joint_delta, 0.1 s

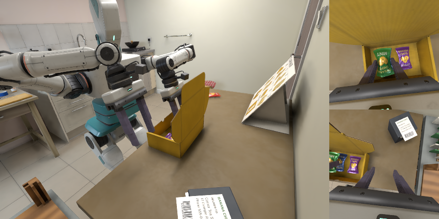R joints 130 47 -114 102 -76 79 45, 515 -233 151, 31 3 -95, 10 -100 0, 69. L joints 105 17 -94 97 -94 88 87, 493 30 68, 30 4 -95, 11 -99 0, 51. Torso joints 217. Camera 849 -502 451, -59 67 -45, 78 63 -7

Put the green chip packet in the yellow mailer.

L476497483505472478512518
